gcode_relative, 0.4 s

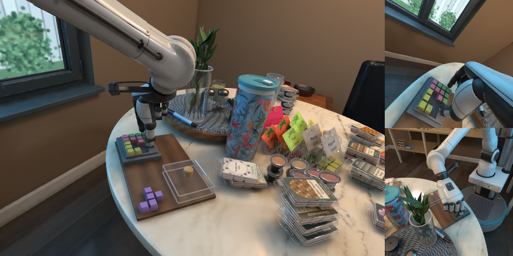R 629 22 52, 5 5 -100, 41 91 6, 36, tips 21 26 176, 22 106 178, 9 61 99, -14 58 86, -31 57 78. Camera 268 -424 401, 70 53 -49, 65 -75 11

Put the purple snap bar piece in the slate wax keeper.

G91 G1 X-8.8 Y-11.9 Z20.8 A0.0 B0.0 C0.0 S37.4
M100 (middle) -1.0 0.7 3.2
M100 (ring) 0.1 -2.3 5.5
M100 (little) 0.6 -1.5 6.6
